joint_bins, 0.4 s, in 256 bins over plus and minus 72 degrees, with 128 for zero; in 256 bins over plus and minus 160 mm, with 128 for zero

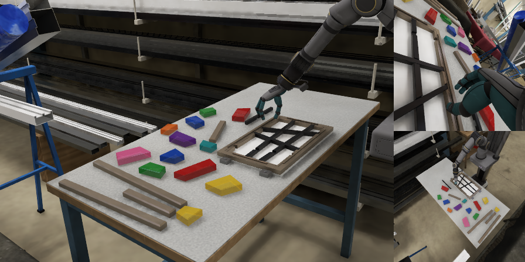R joints -11 46 -17 97 -97 -35 69, 560 57 57, 2 0 -100, 75 66 2, 31, tips 13 17 104, 18 61 105, 3 61 105. Torso joints 580. Base. Camera -114 1218 575, 61 -69 -39, -76 -64 -4

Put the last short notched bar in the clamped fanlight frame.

124 148 109 98 116 139 193 100 128 128 128 128 128 128 128 128 128 128 128 128 128
